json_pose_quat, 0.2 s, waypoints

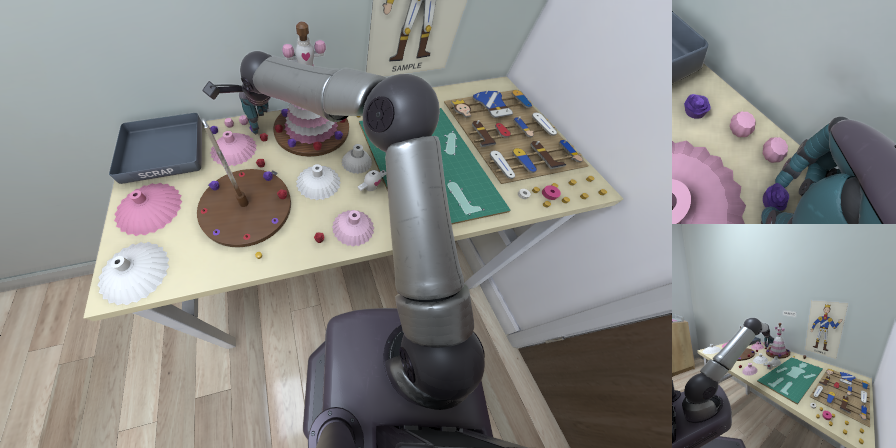R 647 412 16, -4 9 -99, 90 44 0, 9, tips 15 30 124, 15 64 125, 6 44 74, -10 40 66, -21 39 59. Base. Camera 10 157 546, 52 2 -86, 3 -100 0
{"arm": {"position": [0.647, 0.412, 0.016], "rotation": [0.043, -0.530, -0.846, -0.027], "gripper": 0.009, "thumb": [0.015, 0.030, 0.124], "index": [0.015, 0.064, 0.125], "middle": [0.006, 0.044, 0.074], "ring": [-0.010, 0.040, 0.066], "little": [-0.021, 0.039, 0.059]}, "base": [0.000, 0.000, 0.000]}

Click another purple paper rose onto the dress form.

{"arm": {"position": [0.638, 0.405, 0.033], "rotation": [0.041, -0.532, -0.846, -0.025], "gripper": 0.000, "thumb": [0.016, 0.042, 0.121], "index": [0.016, 0.054, 0.123], "middle": [0.006, 0.044, 0.069], "ring": [-0.010, 0.040, 0.061], "little": [-0.020, 0.040, 0.055]}}
